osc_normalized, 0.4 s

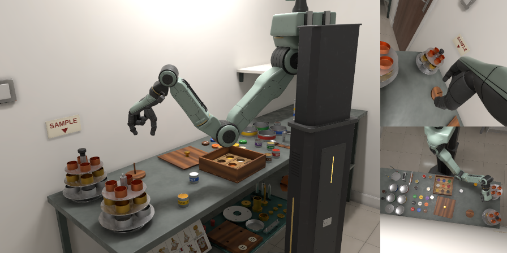R 255 599 274, 14 -9 -99, 59 80 1, 33, tips 19 20 149, 20 92 150, 8 52 89, -13 48 79. Camera -950 967 657, 86 -42 -28, -44 -89 -4

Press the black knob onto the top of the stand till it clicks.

[0.580, -0.547, -0.132, 0.027, 0.018, -0.210, 0.41, 0.000, 0.000, 0.000, 0.000, 0.000, 0.000, 0.000, 0.000, 0.000, 0.000, 0.000, 0.000]
